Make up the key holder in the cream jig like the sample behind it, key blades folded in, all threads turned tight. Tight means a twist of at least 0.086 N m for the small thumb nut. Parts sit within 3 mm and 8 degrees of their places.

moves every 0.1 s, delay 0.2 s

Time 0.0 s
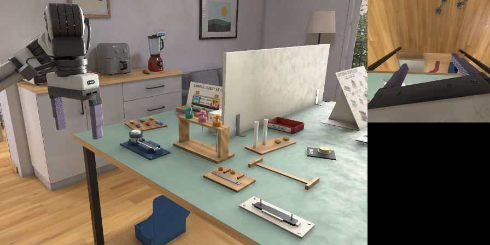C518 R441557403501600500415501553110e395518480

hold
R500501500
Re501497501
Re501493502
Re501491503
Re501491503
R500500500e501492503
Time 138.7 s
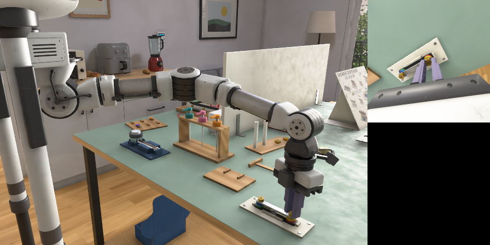C518 R566612406500600500531500405015e501542468

R500500500499555500500
R500500500499555500500
R500500500499555500500
R500500500499555501500
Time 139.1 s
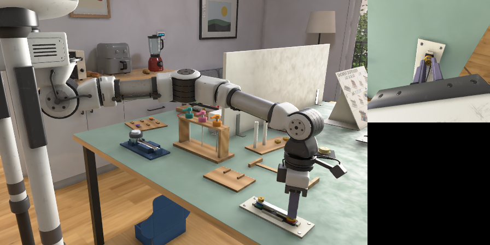C518 R566612406500600500453500412015e501544469

R500500500499555501500
R500500500499555500500
R500500500499555500500
R500500500500555500500
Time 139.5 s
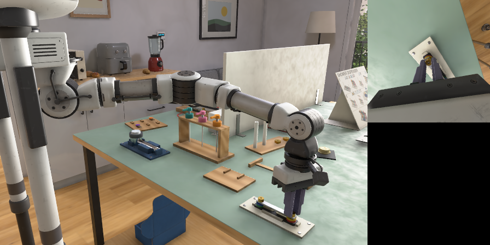C518 R566612406500600500404500472015e501545469

R500500500500555500500
R500500500499556501500
R500500500499552501500
R500500500500534500500
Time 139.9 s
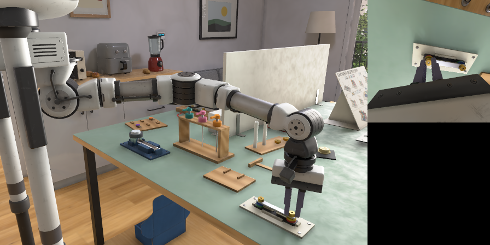C518 R566612406500600500413500549014e501546469

hold
hold
hold
R500500500500515500500
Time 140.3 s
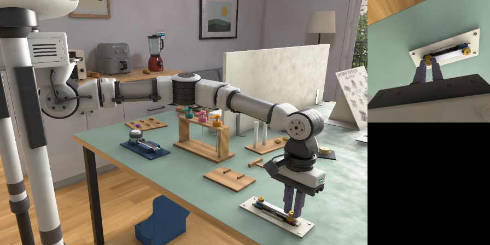C518 R566612406500600500439500579015e501546469

R500500500499527500500
R500500500499521500500
hold
hold
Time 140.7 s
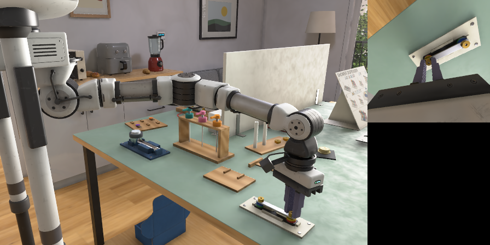C518 R566612406500600500460500591014e501546469

hold
R500500500500514501500
R500500500500527501500
R499500500500521500500
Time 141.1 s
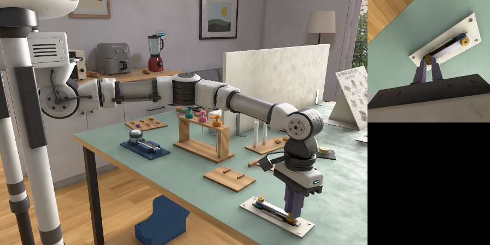C518 R566612406500600500464500593014e501547469

hold
R500500500500502500500
hold
hold
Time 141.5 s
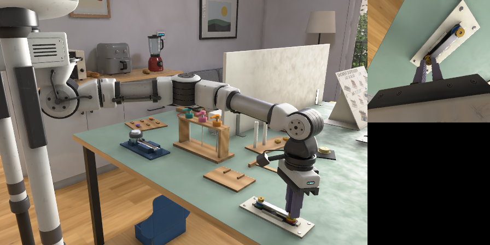C518 R566612406500600500487500599014e501547469

R500500500500501500513
hold
hold
hold
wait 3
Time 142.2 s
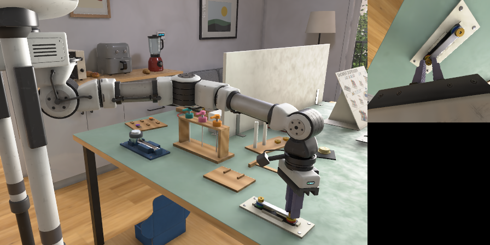C518 R566612406500600500487500599024e501547469

hold
R500492500
R500483500
R500469500
R500460501
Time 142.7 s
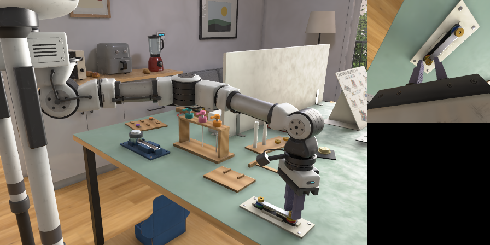C518 R566611406500600500488500599027e501546469

R500457500
R500461500
R500471500
R500482500
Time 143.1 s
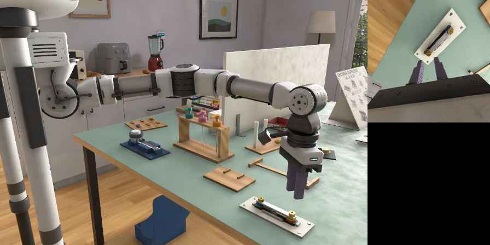C518 R566596406500600500488500599027e500539469

hold
R501498500
hold
hold
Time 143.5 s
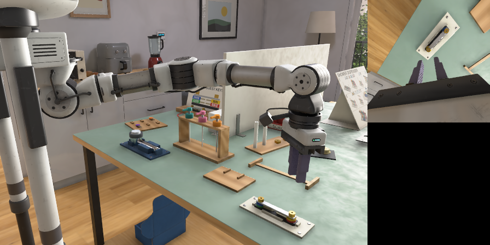C518 R566587406500600500488500599027e500534469

hold
hold
hold
hold
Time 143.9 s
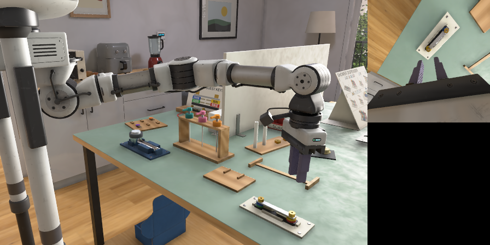C518 R566587406500600500488500599027e500534468

hold
hold
hold
hold
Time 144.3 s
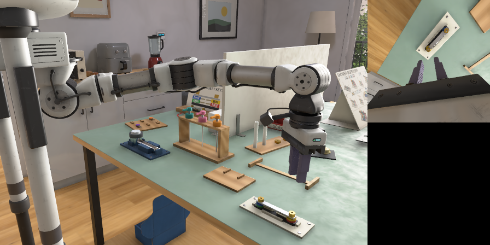C518 R566587406500600500488500599027e500534468

done
